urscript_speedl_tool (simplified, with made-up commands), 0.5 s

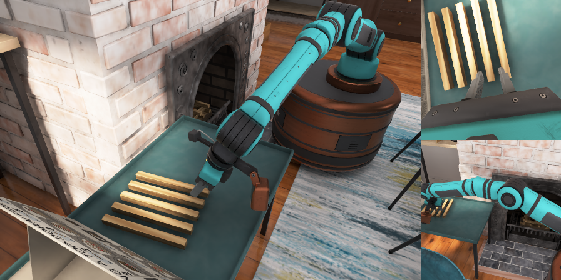R -14 582 559, -40 91 14, 31 0 95, 34. Base. Camera 1100, 2 60 80, 100 -3 0

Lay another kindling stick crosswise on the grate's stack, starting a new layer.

speedl(in_tool([-0.001, -0.004, 0.010, -0.01, 0.00, 0.00]), a=5)
rq_move(177)
set_base([-0.031, -0.114, 0.006])
